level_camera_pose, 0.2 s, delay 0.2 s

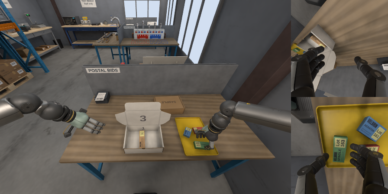R 381 667 311, 1 100 -1, -7 1 100, 56, tips 0 -37 145, 23 36 147, 0 36 147, -23 36 147. L -292 526 349, 41 86 29, -77 16 62, 79, tips 0 49 145, 23 -48 146, 0 -48 146, -23 -48 147. Base. Camera 742, 0 66 75, 100 0 0
R595667328501600499493501600056t500500500i500500500m500500500r500500500 L427631337541586529423516562079t500500500i500500500m500500500r500500500 B500500500

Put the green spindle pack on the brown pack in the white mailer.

R595674328500600500485500599062t500497500i500503500m500503500r500503500 L427631337541586529423516562080
